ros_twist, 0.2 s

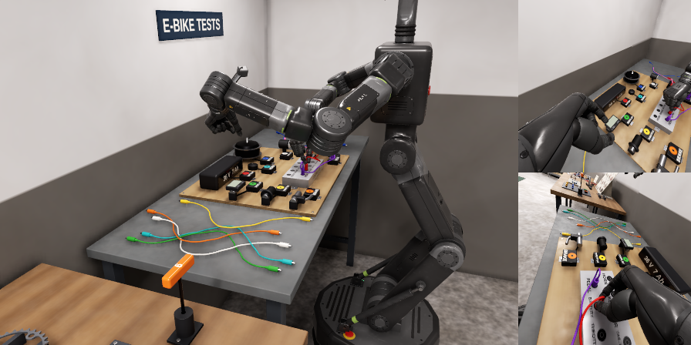R 311 29 909, -24 14 -96, 52 86 0, 0, tips 16 37 124, 16 54 125, 7 44 65, -10 42 58, -22 41 52. L 438 400 1112, -29 -49 -82, -87 50 1, 10, tips 15 -29 125, 15 -64 126, 6 -44 74, -10 -40 66, -21 -39 60. Base. Camera -69 1474 1421, 35 -87 -35, -93 -36 -2

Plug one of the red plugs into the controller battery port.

right_twist: {linear: {x: 0.000, y: 0.000, z: 0.000}, angular: {x: 0.00, y: 0.00, z: 0.00}}
right_gripper: {position: 0.001}
right_thumb: {thumb_x: 0.000, thumb_y: 0.000, thumb_z: 0.000}
right_index: {index_x: 0.000, index_y: 0.000, index_z: 0.000}
right_middle: {middle_x: 0.000, middle_y: 0.001, middle_z: 0.007}
right_ring: {ring_x: 0.000, ring_y: 0.000, ring_z: 0.000}
right_little: {little_x: 0.000, little_y: 0.000, little_z: 0.000}
left_twist: {linear: {x: 0.000, y: 0.000, z: 0.000}, angular: {x: 0.00, y: 0.00, z: 0.00}}
left_gripper: {position: 0.010}
left_thumb: {thumb_x: 0.000, thumb_y: 0.000, thumb_z: 0.000}
left_index: {index_x: 0.000, index_y: 0.000, index_z: 0.000}
left_middle: {middle_x: 0.000, middle_y: 0.000, middle_z: 0.000}
left_ring: {ring_x: 0.000, ring_y: 0.000, ring_z: 0.000}
left_little: {little_x: 0.000, little_y: 0.000, little_z: 0.000}
cmd_vel: {linear: {x: 0.000, y: 0.000}, angular: {z: 0.00}}
